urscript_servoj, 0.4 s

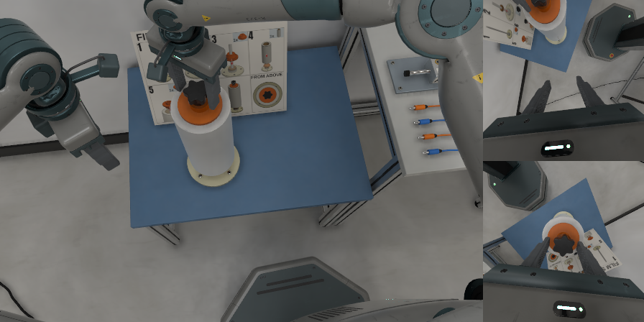R joints 121 -14 -118 69 -47 73 110, 579 188 419, 0 0 -100, 67 74 0, 70. L joints 124 65 -102 118 111 -100 -13, 473 369 476, 0 0 -100, -92 -39 0, 66. Torso joints 662. Camera 180 165 1096, 33 -5 -94, -19 -98 -1
servoj([2.1170, -0.2372, -2.0556, 1.2015, -0.8228, 1.2718, 1.9202]) # right
rq_move(116) # right
servoj([2.1650, 1.1313, -1.7846, 2.0667, 1.9405, -1.7389, -0.2301]) # left
rq_move(123) # left
set_torso([0.662])

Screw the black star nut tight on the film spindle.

servoj([2.1221, -0.2382, -2.0530, 1.1931, -0.8170, 1.2825, 1.9230]) # right
rq_move(115) # right
